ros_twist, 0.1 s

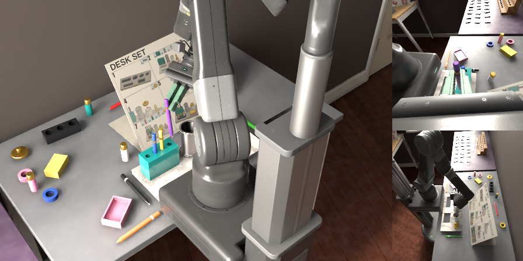R 314 -30 1031, -24 80 -55, 97 24 -6, 10. Base. Camera -598 584 1926, 59 -45 -67, -62 -78 -2

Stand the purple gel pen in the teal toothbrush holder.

twist: {linear: {x: -0.001, y: -0.006, z: -0.047}, angular: {x: 0.12, y: -0.11, z: 0.07}}
gripper: {position: 0.000}
cmd_vel: {linear: {x: 0.000, y: 0.000}, angular: {z: 0.00}}
